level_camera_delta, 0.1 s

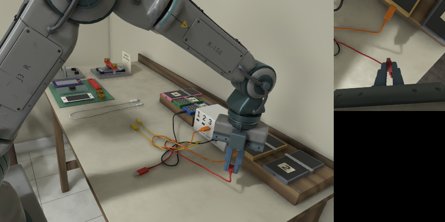R 186 383 505, 0 100 1, 93 0 -36, 11. Base. Camera 1278, 3 44 90, 100 -8 0

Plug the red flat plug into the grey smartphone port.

R543499489500548499489 B500500500
